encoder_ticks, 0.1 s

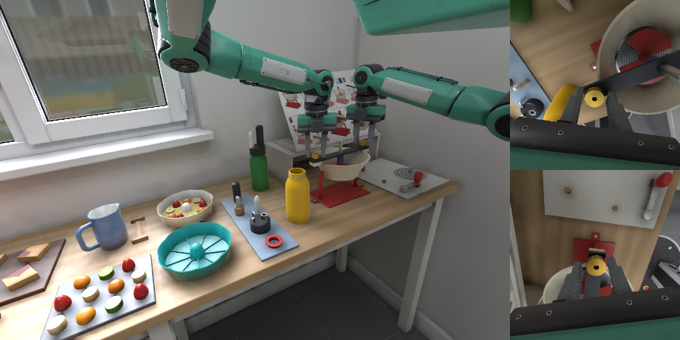R joints 19 18 -19 94 23 -106 83, 560 -254 177, 0 -1 -100, -89 -45 0, 37. L joints 67 8 -102 82 -111 73 -124, 525 -54 177, 0 0 -100, -40 -92 0, 35. Torso joints 900. Base. Camera -125 306 440, 90 -22 -39, -27 -96 -8
2266,2256,1830,3114,2313,847,2992,37,2813,2141,892,2979,780,2881,632,35,900,0,0,2048

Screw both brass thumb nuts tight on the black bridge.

2296,2325,1744,3115,2399,885,2718,42,2785,2146,931,2979,753,2908,965,42,900,0,0,2048
